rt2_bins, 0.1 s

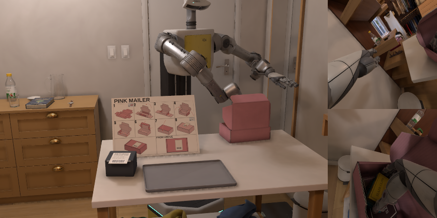R 539 28 51, 0 0 -100, 92 39 0, 101, tips 9 -8 134, 25 110 135, 6 109 135, -11 111 131. L 497 339 193, 37 -5 -93, -92 13 -38, 40, tips 30 -104 101, 29 -155 104, 4 -165 111, -19 -156 105. Base. Camera 1749 -1401 633, -79 55 -25, 58 82 -2

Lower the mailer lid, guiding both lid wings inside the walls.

0 128 128 134 128 128 128 6 128 128 128 128 128 128 128 128 128 128 128 128 128 128 128 128 128 128 158 128 128 128 128 128 128 128 128 128 128 128 128 128 128 128
